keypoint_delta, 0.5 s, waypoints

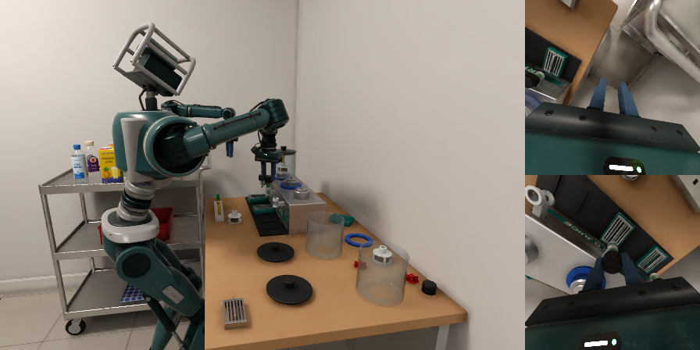R 27 340 1265, 0 100 0, -88 0 48, 31. L -171 292 1551, 0 100 -1, -50 0 87, 22. Base. Camera 504, 0 25 97, 100 0 0

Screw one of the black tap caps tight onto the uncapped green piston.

R499524498489501506509501495
